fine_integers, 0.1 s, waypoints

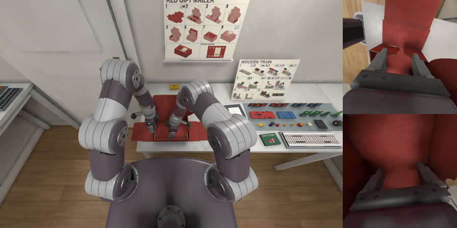R 385 8 17, 0 20 -98, -100 -1 0, 88. L 384 119 84, -7 -1 -100, 100 1 -7, 68. Base. Head 0 57. Camera 7 0 811, 54 0 -84, 0 -100 0
38542,767,1716,-21248,21036,2177,8803,38387,11943,8391,-21792,-21992,799,6803,0,0,0,-5,10002

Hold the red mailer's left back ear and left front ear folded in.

38490,793,640,-21278,21057,2294,8839,38987,11943,7391,-22113,-22306,-43,5063,54,33,-2,22,9900
